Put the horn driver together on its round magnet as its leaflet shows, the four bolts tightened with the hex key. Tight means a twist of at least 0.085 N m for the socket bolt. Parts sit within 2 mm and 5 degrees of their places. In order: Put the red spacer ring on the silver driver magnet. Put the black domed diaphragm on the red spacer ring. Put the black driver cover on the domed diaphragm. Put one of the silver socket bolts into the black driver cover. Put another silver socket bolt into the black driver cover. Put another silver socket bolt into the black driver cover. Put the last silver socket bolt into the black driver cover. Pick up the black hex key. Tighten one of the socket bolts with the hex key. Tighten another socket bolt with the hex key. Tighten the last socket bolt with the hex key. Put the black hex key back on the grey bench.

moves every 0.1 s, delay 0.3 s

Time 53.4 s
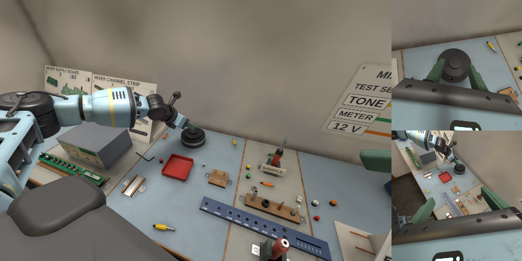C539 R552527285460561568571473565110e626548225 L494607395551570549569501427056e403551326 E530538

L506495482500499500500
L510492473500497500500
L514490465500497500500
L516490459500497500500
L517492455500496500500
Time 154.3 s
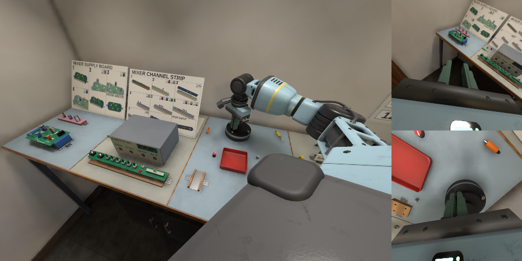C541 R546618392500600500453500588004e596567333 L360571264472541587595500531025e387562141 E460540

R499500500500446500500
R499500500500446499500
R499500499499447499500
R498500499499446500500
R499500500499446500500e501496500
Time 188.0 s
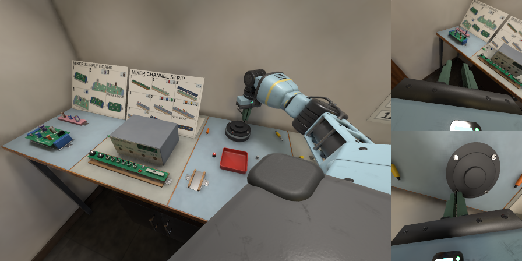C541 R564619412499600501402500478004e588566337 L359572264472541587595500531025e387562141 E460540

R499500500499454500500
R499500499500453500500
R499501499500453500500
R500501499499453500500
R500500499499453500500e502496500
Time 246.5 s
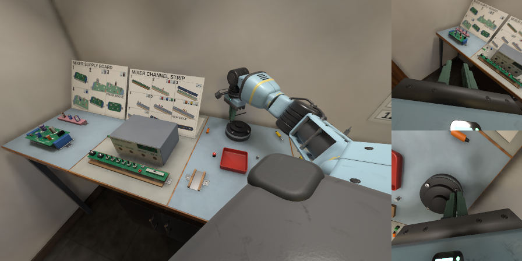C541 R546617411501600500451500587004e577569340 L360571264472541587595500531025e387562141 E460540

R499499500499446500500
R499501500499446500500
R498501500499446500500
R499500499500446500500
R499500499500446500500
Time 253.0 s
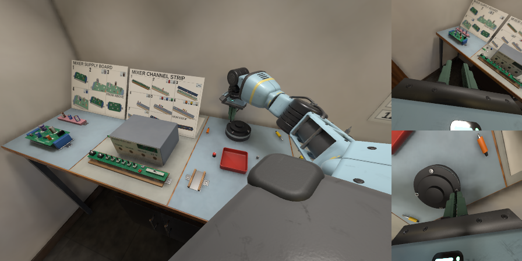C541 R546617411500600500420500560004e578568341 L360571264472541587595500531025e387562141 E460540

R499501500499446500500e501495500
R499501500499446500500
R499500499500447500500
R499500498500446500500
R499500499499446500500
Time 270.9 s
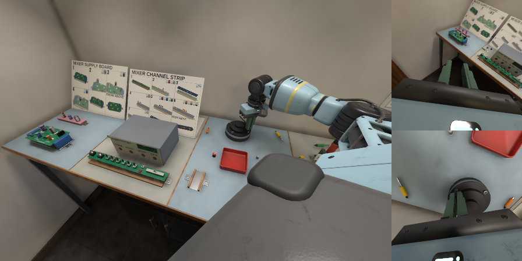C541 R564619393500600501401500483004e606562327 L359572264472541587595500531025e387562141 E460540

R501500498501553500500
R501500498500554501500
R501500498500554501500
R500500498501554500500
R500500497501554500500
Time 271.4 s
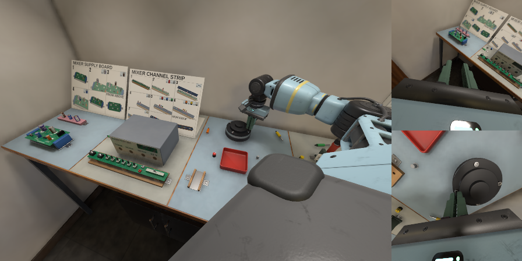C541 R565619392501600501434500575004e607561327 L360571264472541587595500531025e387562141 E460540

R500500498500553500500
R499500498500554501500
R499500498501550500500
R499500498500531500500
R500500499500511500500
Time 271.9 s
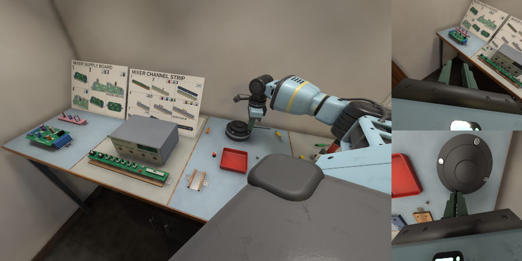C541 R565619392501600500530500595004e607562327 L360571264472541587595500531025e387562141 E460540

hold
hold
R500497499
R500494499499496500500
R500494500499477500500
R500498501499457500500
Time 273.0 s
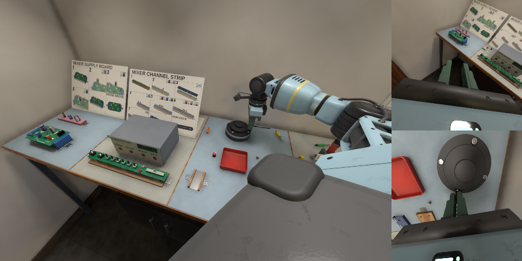C541 R565617392501600500515500599004e607562327 L360571264472541587595500531025e387562141 E460540

R499501501499446500500
R500500501499447500500
R499500501499447500500
R498500501500446500500
R498500500499446500500
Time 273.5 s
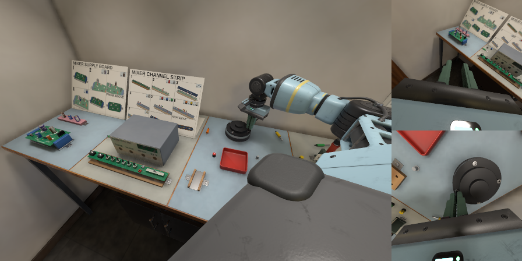C541 R564617392500600500424500565004e607561327 L359572264472541587595500531025e387562141 E460540

R499500499499446499500
R499500500499446500500
R499500499499447500500
R498500499500446500500
R499500499500446500500
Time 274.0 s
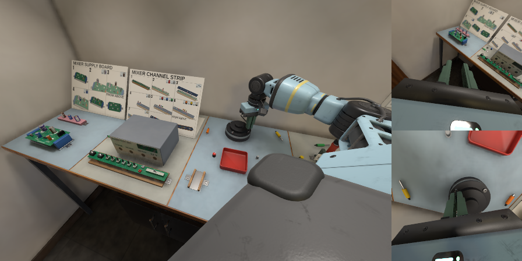C541 R564617393500600500405500468004e606562327 L360571264472541587595500531025e387562141 E460540

R500500499499446500500
R500500498499447500500
R500501498499446500500
R500500499500446500500
R500500499500446500500e501496500
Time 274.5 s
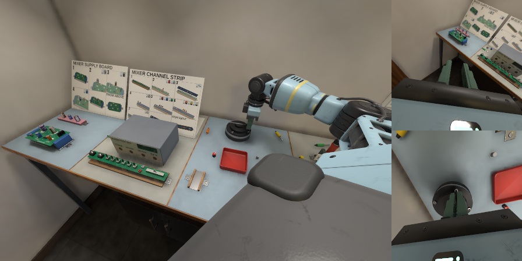C541 R563617392499600500477500403004e606562327 L359571264472541587595500531025e387562141 E460540

R501500499499447499500
R502500499499447499500
R501501499499447500500
R501500500500450500500
R501502500500469500500
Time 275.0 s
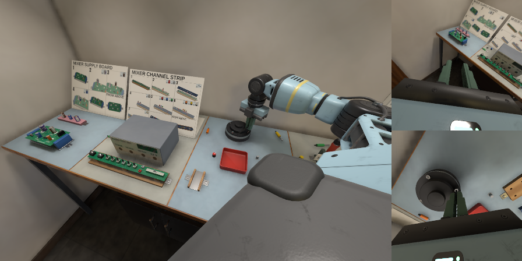C541 R563618391500600499571500430004e607561327 L359572264472541587595500531025e387562141 E460540

R501503500
R500503500500498500500
hold
hold
hold
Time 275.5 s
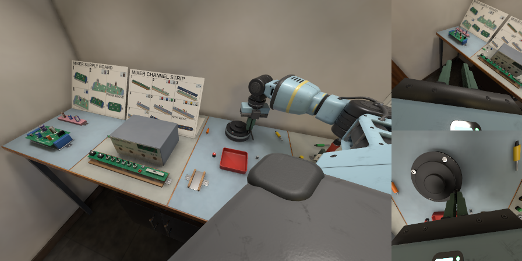C541 R564618391500600500599500490004e607561327 L359572264472541587595500531025e387562141 E460540

R499500499500523500500
R499500500500546501500
R499500500500553501500
R499500500500553500500
R499500500500553500500
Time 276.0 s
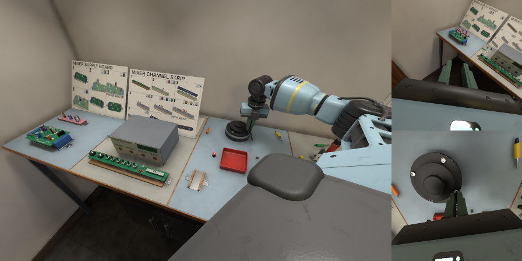C541 R564619391500600500597500477004e607561327 L359572264472541587595500531025e387562141 E460540

R499500501500554500500e499498501
R499500501500554500500
R500500501501554500500
R500500501501554500500
R501500501501553500500
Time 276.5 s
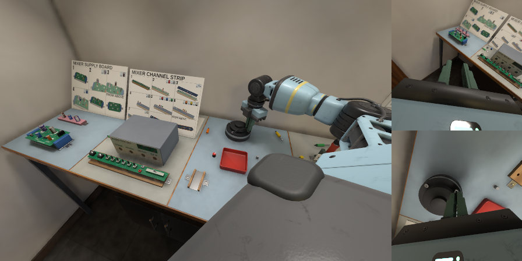C541 R563619392500600500531500405004e606561327 L359572264472541587595500531025e387562141 E460540

R501500501501553501500
R501500500501554501500
R501500500500554500500
R501500500500554500500
R501500500500554500500
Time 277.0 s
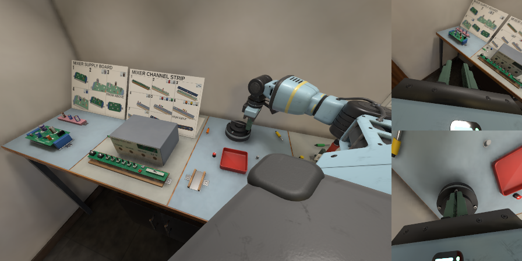C541 R563619392499600501436500423004e607562327 L360571264472541587595500531025e387562141 E460540

R501500499501554500500
R502500499501553500500
R502500499501554501500
R501500498500554501500e501497500
R501500498500554500500
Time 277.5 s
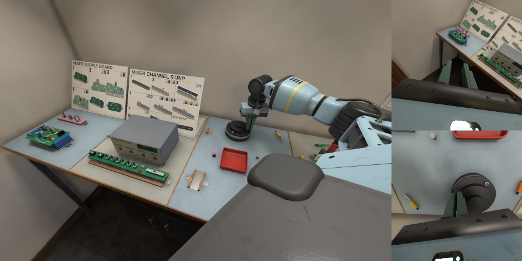C541 R564619393500600501401500515004e606562327 L360571264472541587595500531025e387562141 E460540

R501500498500553500500
R500500498501553500500
R500500498501554500500
R500500498500554500500
R500500498500554501500
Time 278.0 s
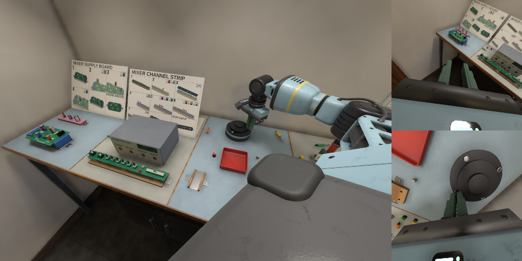C541 R565619392500600500461500592004e607562327 L360571264472541587595500531025e387562141 E460540

R499500498501550500500
R499500498500531500500
R500500499
hold
R500500499500500500500
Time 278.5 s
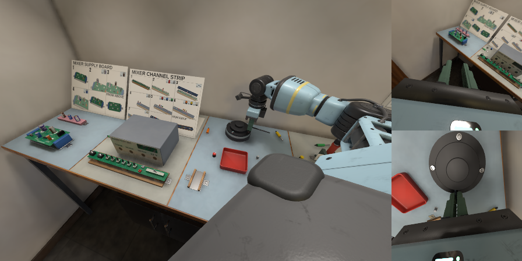C541 R565619391500600500549500587004e607562326 L360571264472541587595500531025e387562141 E460540

hold
hold
R500497499
R500494499499496500500
R500494500499477500500
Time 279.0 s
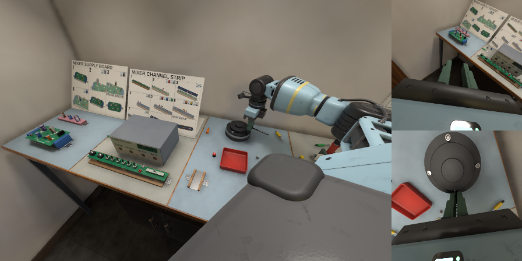C541 R565619391500600500564500577004e607562326 L360571264472541587595500531025e387562141 E460540

R500498501500457500500
R501500502500448500500
R501500502499447499500e500497500
R500500502499447499500
R499500502499447500500
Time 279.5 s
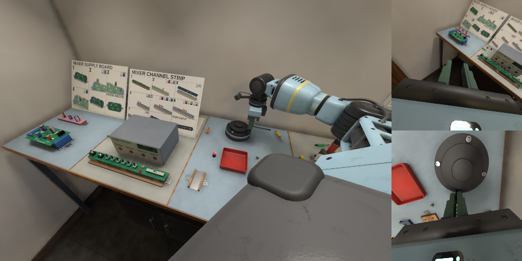C541 R565617391500600500525500597004e607562327 L360571264472541587595500531025e387562141 E460540

R499500501499446500500
R499500501499446500500
R499500501499446500500
R499500501499446500500
R498500500499446500500
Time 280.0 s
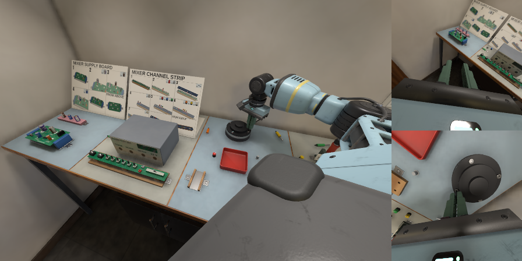C541 R565617392501600500439500579004e607561327 L360571264472541587595500531025e387562141 E460540

R498500500499447500500
R498500500500446500500
R499500500500446500500
R499501499499446500500
R499501499499447500500
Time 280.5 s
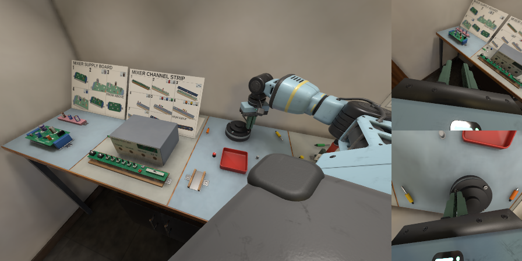C541 R564617393500600500402500479004e606562327 L360571264472541587595500531025e387562141 E460540

R499500499499446500500
R499500498499446500500e501495500
R499500498500446500500
R500499499500447500500
R501500499499447499500
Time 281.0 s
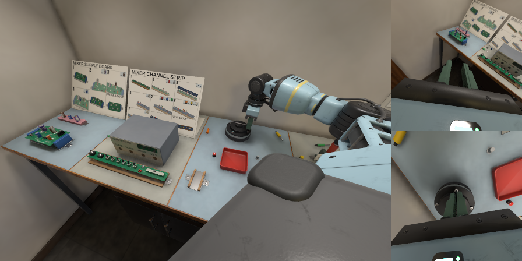C541 R563618392499600500457500410004e606562327 L360571264472541587595500531025e387562141 E460540

R501501499499447499500
R501500499499446500500
R502500499499446500500
R502500499500446500500
R501500499500450500500
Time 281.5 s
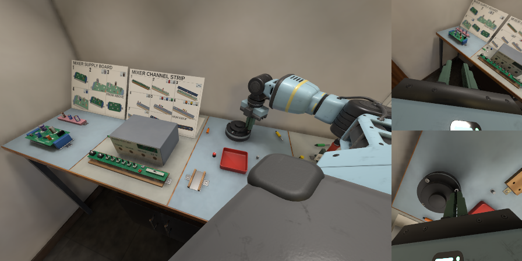C541 R563618391500600499563499422004e607561327 L360571264472541587595500531025e387562141 E460540

R501502499499469500500
R500504500499489500500
hold
hold
R500501499
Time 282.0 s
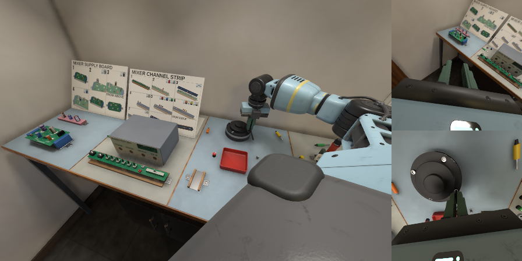C541 R564618391500600499599500489004e607560327 L360571264472541587595500531025e387562141 E460540

hold
R500501499500504500500
R499501500500523500500
R499500500500543500500
R499500500501552501500
R499500500501553501500
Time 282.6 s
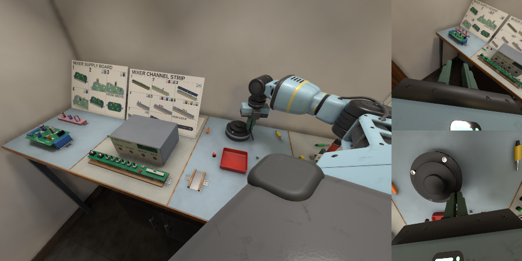C541 R564619391500600500599500488004e607561327 L360571264472541587595500531025e387562141 E460540

R499500500500554500500
R499500501500554500500
R499500501500554500500e499500500
R500500501500553500500
R500500501501553500500
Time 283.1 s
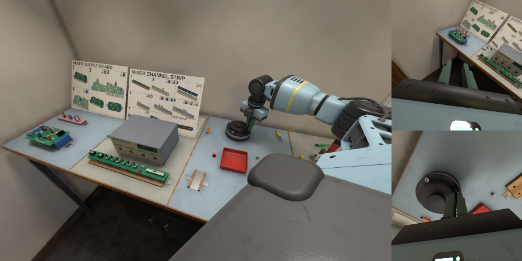C541 R563619391499600500559500419004e607561327 L360571264472541587595500531025e387562141 E460540

R500500501501554500500
R501500501501554501500
R501500501500554501500
R501500500500554500500
R501500500501553500500e501497500
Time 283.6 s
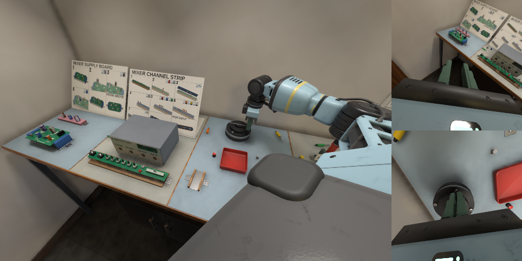C541 R563619392500600501452500412004e606562327 L360571264472541587595500531025e387562141 E460540

R501500500501553500500
R502500500500553500500
R502500499500554500500
R501500499501554500500
R501500499501554500500
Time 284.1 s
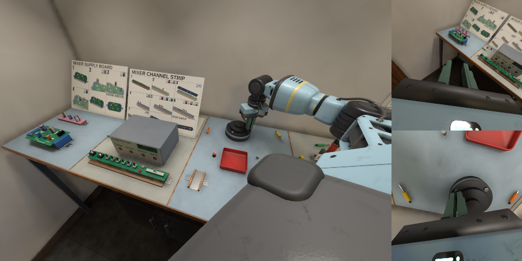C541 R564619393500600501400500494004e606562327 L360571264472541587595500531025e387562141 E460540

R501500498501554500500
R501500498501554500500
R501500498501554500500
R500500498500553501500e501497500
R500500498500554501500
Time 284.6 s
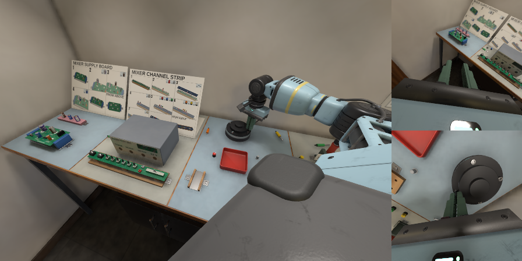C541 R565619392500600501435500576004e607562327 L360571264472541587595500531025e387562141 E460540

R500500498500554500500
R499500498501550500500
R499500499500531500500
R500500499
hold
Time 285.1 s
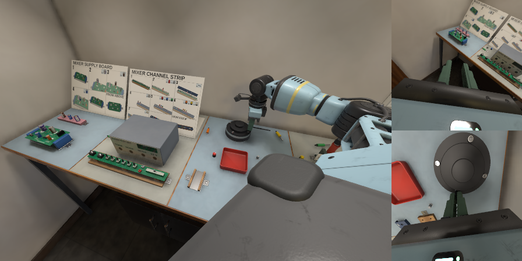C541 R565619391500600500541500591004e607561327 L360571264472541587595500531025e387562141 E460540

R500500499500500500500
hold
hold
R500497499
R500495499500496500500
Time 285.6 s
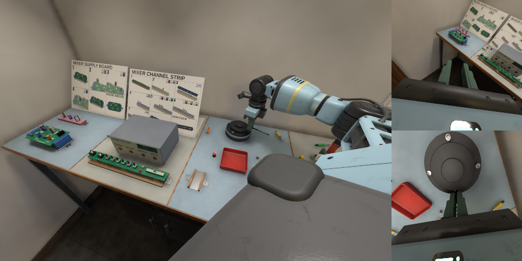C541 R565619391500600500564500577004e607562326 L360571264472541587595500531025e387562141 E460540

R500495500499477500500
R501498501499457500500
R500500502499448500500
R500500502500447500500
R500500502500447500500
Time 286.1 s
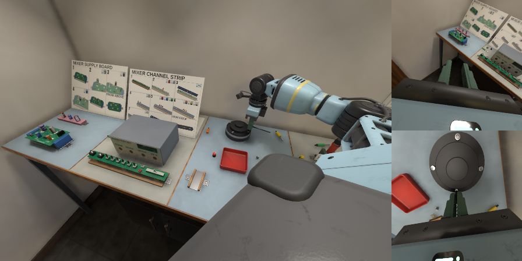C541 R565617391500600500552500585004e607561327 L360571264472541587595500531025e387562141 E460540

R500500502499447500500
R499500501499447500500
R499500501500446500500
R499500501500446499500
R499500501499447499500e499499500
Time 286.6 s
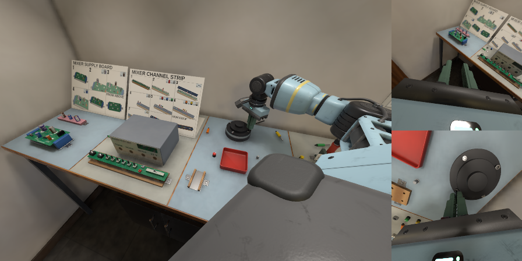C541 R565617392500600500456500590004e607562327 L360571264472541587595500531025e387562141 E460540

R498500500499447500500
R498500500499447500500
R499501500499446499500
R499500500499446500500
R498500499499446500500
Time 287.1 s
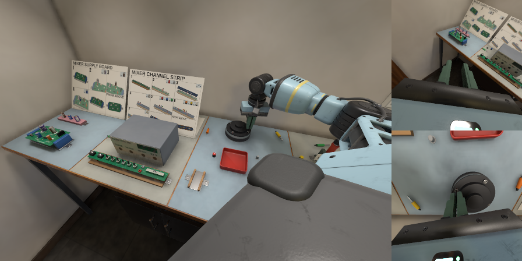C541 R564618393500600501400500500004e606562327 L359571264472541587595500531025e387562141 E460540

R499500499499446500500
R499500499499446500500
R499500499500446500500
R499500498500447500500
R500500498499446500500
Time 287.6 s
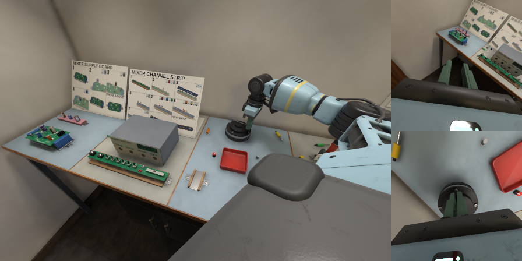C541 R563618392499600500448499414004e606562327 L360572264472541587595500531025e387562141 E460540

R501501498499446500500e501496500
R501501499499446500500
R501499499500447500500
R501500499500447500500
R502500499499446500500
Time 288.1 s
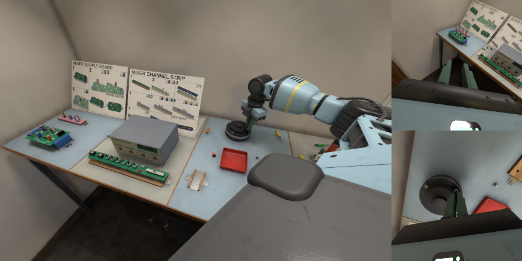C541 R563618391499600499546500411004e606561327 L359571264472541587595500531025e387562141 E460540

R502500499499450500500
R501502500500468500500
R500504500
hold
hold
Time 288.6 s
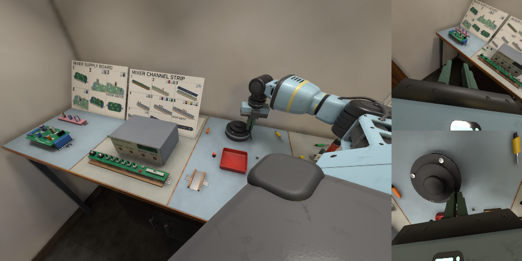C541 R564618391500600499599500486004e607561327 L359572264472541587595500531025e387562141 E460540

hold
hold
R499500500500522500500
R498500500500545500500
R498500500500553500500
R499500500500553500500
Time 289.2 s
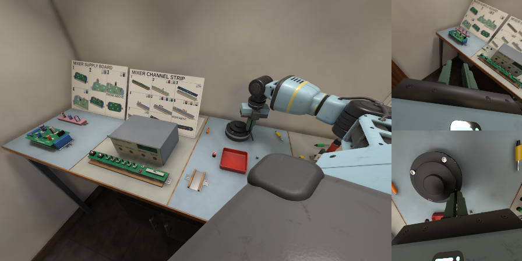C541 R564619391500600500599500489004e607561327 L359572264472541587595500531025e387562141 E460540

R499500501501554501500e500498501
R499500501501554501500
R499500501500554500500
R500500501500553500500
R500500501501553500500
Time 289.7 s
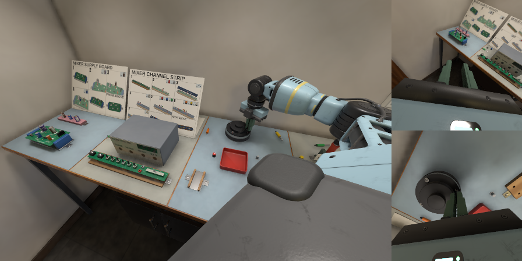C541 R563619391500600500550500413004e607561327 L360571264472541587595500531025e387562141 E460540

R500501501501553500500
R501501501501554501500
R501501501500554501500
R501500501500554500500
R501500500501553500500
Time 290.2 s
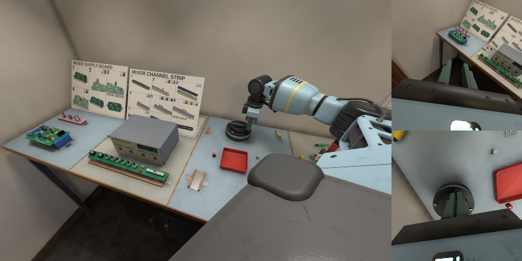C541 R563619392500600500453500412004e606562327 L360571264472541587595500531025e387562141 E460540

R501500500501553500500e501496500
R501500500500554500500
R501500499500554500500
R501500499501554500500
R501500499501553500500
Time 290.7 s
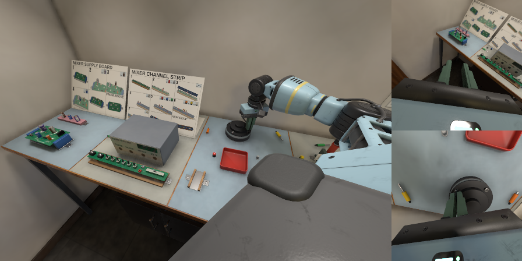C541 R564619393500600501400500494004e606562327 L360571264472541587595500531025e387562141 E460540

R501500499501553501500
R501500498501553501500
R501500498501553500500
R500500498500554500500
R500500498500554500500
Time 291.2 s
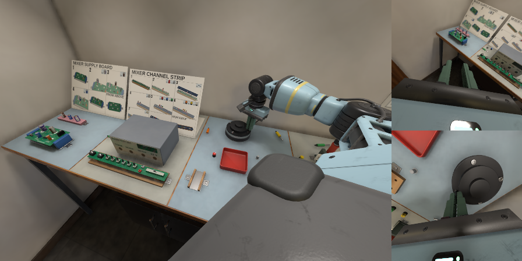C541 R565619392500600500443500582004e607562327 L360571264472541587595500531025e387562141 E460540

R500500498501553500500
R499500498501550500500
R499500499500532500500
R500500499
hold
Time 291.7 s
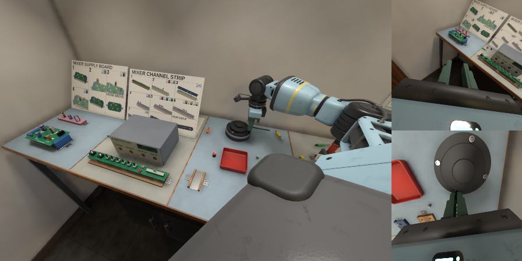C541 R565619392501600500530500595004e607562326 L360571264472541587595500531025e387562141 E460540

R500500499500500500500
hold
hold
R500497499
R500494500499496500500
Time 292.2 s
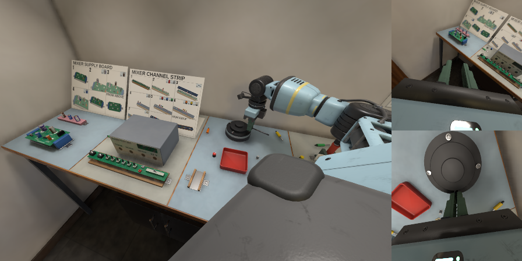C541 R565619391501600500564499577004e607562326 L360571264472541587595500531025e387562141 E460540

R500495500499477500500e500495501
R500498501499457500500
R501499502499448500500
R501500502499447500500
R500501501500447500500
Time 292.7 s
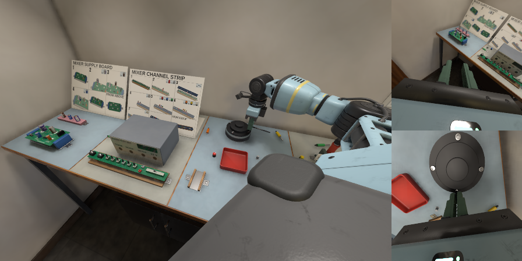C541 R565618391501600500551500586004e607561327 L360571264472541587595500531025e387562141 E460540

R499501501500447500500
R500500501499447500500
R499500501499446500500
R499500501499446500500
R499500501499447499500
